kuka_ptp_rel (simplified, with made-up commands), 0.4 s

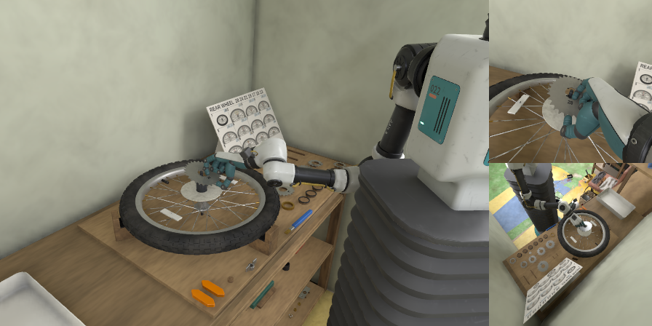R joints -5 12 104 -24 -46 69, 491 -347 943, 54 6 -84, 61 -71 34, 23, tips 16 21 107, 16 73 108, 6 45 63, -10 43 56, -22 42 51. Torso joints 444. Base. Camera 484 584 1477, -9 -89 -45, -100 8 4

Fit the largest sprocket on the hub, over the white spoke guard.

PTP_REL {A1 -0.22, A2 -0.31, A3 -2.49, A4 -1.46, A5 2.47, A6 1.60}
GRIP(8.2)
